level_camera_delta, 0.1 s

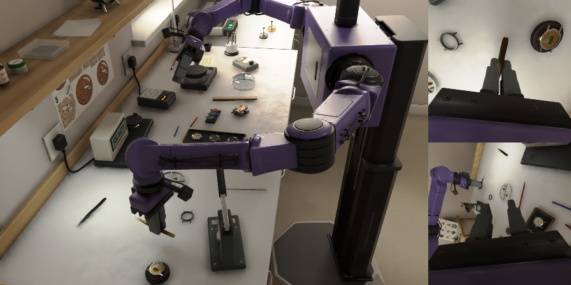R -131 558 1133, -30 50 -81, -39 71 58, 30. L -166 718 665, 0 100 0, -52 0 -85, 10. Base. Camera 1674, -2 58 81, 100 4 0

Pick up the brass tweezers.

R500500500 L500490505500506500490 B500500500
